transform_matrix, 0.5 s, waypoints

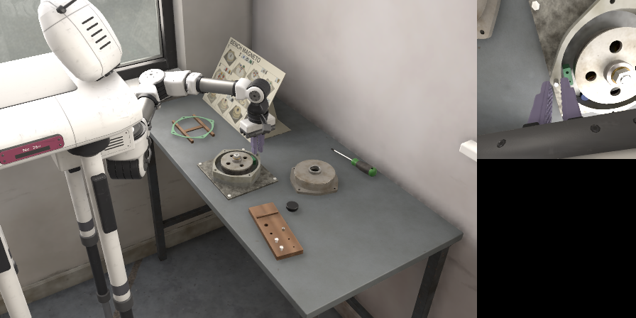R 702 17 73, 0 0 -100, -100 1 0, 13. Base. Camera -118 -1211 1065, 42 70 -57, 85 -52 0
matrix: -0.010 -1.000 0.003 0.702 -1.000 0.010 0.004 0.017 -0.004 -0.003 -1.000 0.073; gripper: 0.013
base: 0.000 0.000 0.000

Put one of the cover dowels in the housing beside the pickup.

matrix: -0.010 -1.000 0.003 0.702 -1.000 0.010 0.003 0.018 -0.003 -0.003 -1.000 0.077; gripper: 0.000
